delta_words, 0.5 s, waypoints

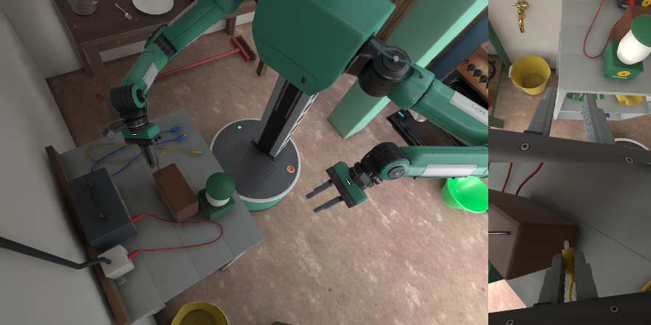R -141 842 398, 33 78 -53, -81 52 26, 12. L 317 685 239, -63 71 -30, -43 0 90, 31. Base. Camera 923, 16 88 44, 98 -18 0

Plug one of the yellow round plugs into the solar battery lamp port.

R left 28 up 15 near 45 tipnear 5 cw 32 tipright 11 close 12 L right 0 B500500500
